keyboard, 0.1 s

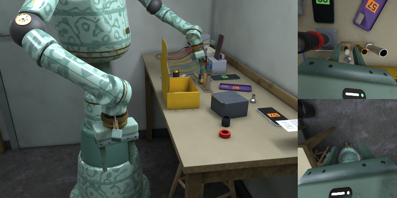R -97 453 621, -1 100 -2, -92 -1 -39, 66. L 289 446 1429, 29 96 -1, -7 1 -100, 36. Base. Camera 1346, -1 39 92, 100 3 0

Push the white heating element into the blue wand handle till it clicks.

L> f5
